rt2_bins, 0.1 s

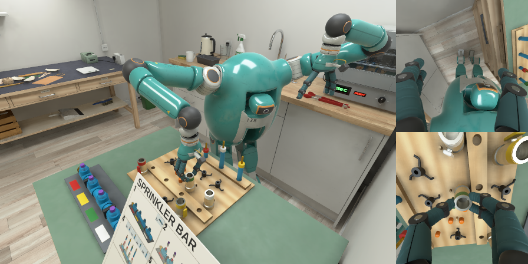R 352 -424 87, 0 0 -100, 30 -95 0, 22, tips 0 -20 145, 12 19 146, -12 19 146. L 325 97 330, 0 0 -100, 0 -100 0, 126, tips 0 75 145, 12 -74 147, -12 -74 147. Base. Camera 899 -597 635, -79 29 -53, 34 94 2

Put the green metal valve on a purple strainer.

0 128 115 136 128 128 158 240 128 128 128 128 128 128 128 128 128 128 128 128 128 128 128 0 128 128 128 128 128 128 128 128 128 128 128 128
